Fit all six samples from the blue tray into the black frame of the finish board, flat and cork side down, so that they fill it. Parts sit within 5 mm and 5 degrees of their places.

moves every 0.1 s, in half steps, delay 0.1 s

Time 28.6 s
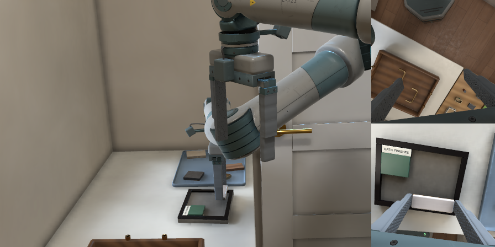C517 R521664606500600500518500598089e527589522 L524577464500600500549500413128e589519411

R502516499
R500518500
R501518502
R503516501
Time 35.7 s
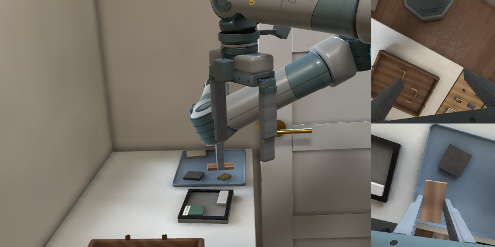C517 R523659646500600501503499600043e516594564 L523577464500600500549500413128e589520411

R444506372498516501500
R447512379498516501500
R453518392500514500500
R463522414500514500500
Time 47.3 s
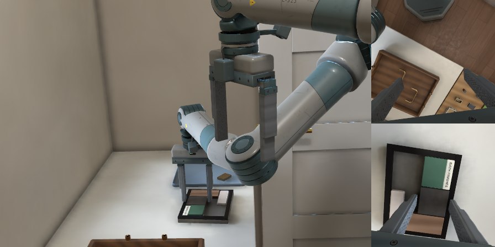C517 R502666602500600500402500519068e535605525 L524577464500600500549500413128e589519411

R504464553500496500500
R503470580500494500500
R504478601500494500512
R504486619500494500500
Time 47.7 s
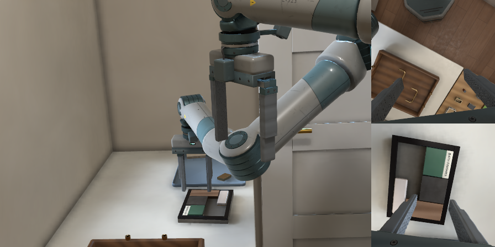C517 R502661611500600500401500516068e529604534 L524577464500600500549500413128e589519411

R504492630500494500500
R505498636500494500500
R506500638500494500500
R507500635501494502500
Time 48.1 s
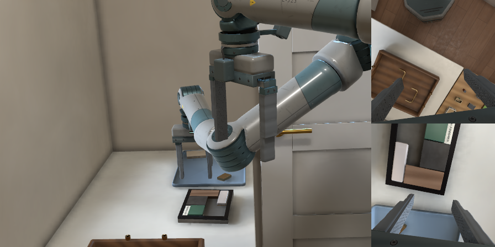C517 R503659630500600500401500513080e525606549 L524577464500600500549500413128e589519411

R507500635501494502500
R507500635501494502500
R505500636501492502500
R505498636
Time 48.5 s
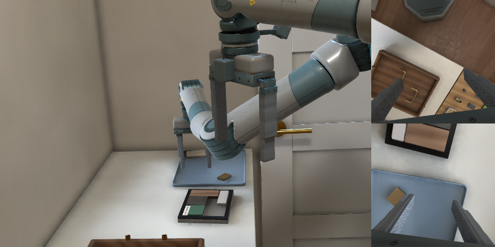C517 R503659655500600500400500509080e522605577 L524577464500600500549500413128e589519411

R505498636501494502500
R504498634501494502500
R505500636501492502500
R507504635
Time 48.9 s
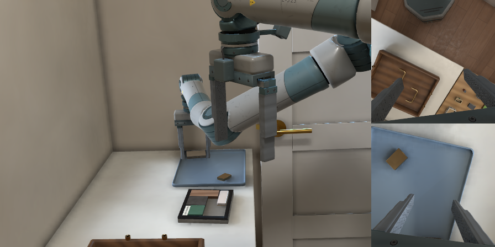C517 R504659675500600499400500506080e523603593 L523577464500600500549500413128e589519411

R506506629501494502500
R505510618503494501500
R503514599503494501500
R502518578503494501500
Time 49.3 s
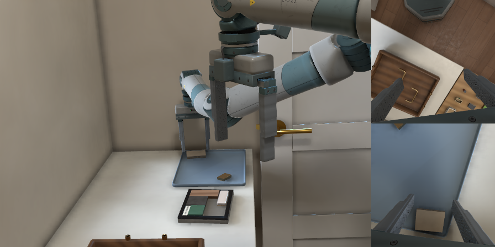C517 R504660696501600499400501502080e528598616 L524577464500600500549500413128e589519411

R502518552
hold
R502506510501498502500
hold
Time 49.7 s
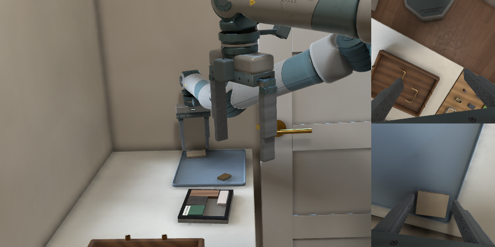C517 R504663707501600500400501500080e533594627 L524577464500600500549500413128e589519411

hold
hold
R502514499
R504530498
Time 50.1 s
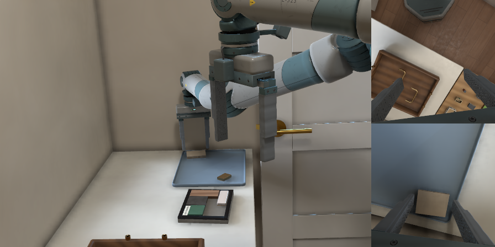C517 R505663707500600500400500499080e533594628 L524577464500600500549500413128e589519411

R504536498
R502534499
R502524499
R502516499
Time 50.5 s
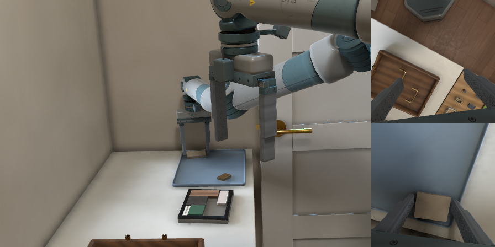C517 R505669707500600500400500499080e535596628 L523577464500600500549500413128e589519411

hold
hold
hold
R502500499501500502486
hold
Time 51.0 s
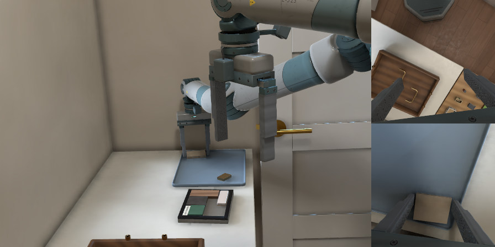C517 R505670707500600500400500499080e535597628 L524577464500600500549500413128e589519411

hold
hold
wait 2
R502486499
R503470497500502500500
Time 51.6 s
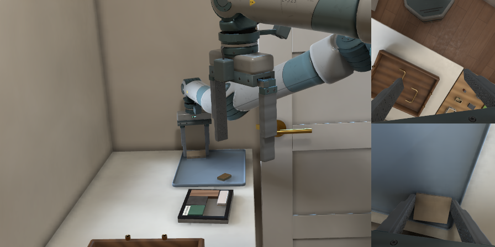C517 R505670707500600500400500499074e535597628 L524577464500600500549500413128e589519411

R503456483500514500500
R505452463500526500500
R506454436500538500500
R509462413499544498500
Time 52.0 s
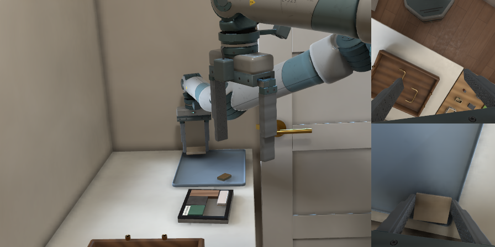C517 R505665705500600500400499505074e532596624 L524577464500600500549500413128e589519411

R508474393499548498500
R510484381499548498500
R509492375497548499500
R510496372497550499500
